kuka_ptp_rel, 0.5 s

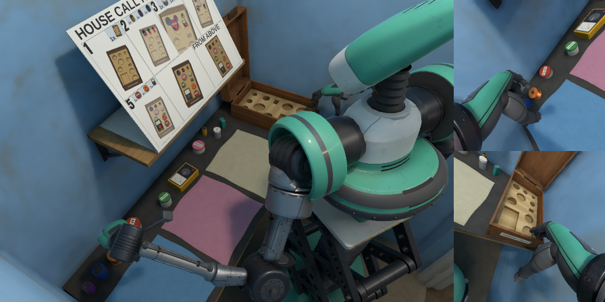R joints 0 32 -4 144 31 -89 12, 379 -181 114, -1 0 -100, 94 34 -1, 96, tips 15 -12 123, 21 106 124, 4 106 125, -13 107 122, -28 104 102. L joints -25 23 84 112 63 -91 -37, 151 642 137, -3 7 -100, -96 -27 1, 42, tips 15 -7 124, 16 -85 125, 6 -44 74, -10 -40 66, -21 -39 60. Torso joints 234. Base. Camera -273 527 912, 60 -26 -76, -42 -91 -3

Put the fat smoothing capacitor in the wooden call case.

L: PTP_REL {A1 0.52, A2 0.99, A3 -5.12, A4 -2.87, A5 -10.58, A6 9.81, A7 -0.78}
L: GRIP(35.7)
L: SET_thumb({thumb_x -0.1, thumb_y -5.4, thumb_z 0.2})
L: SET_index({index_x 0.0, index_y 3.4, index_z 0.0})
L: SET_middle({middle_x -0.6, middle_y -0.1, middle_z -0.1})
L: SET_little({little_x 0.9, little_y 0.1, little_z -1.0})
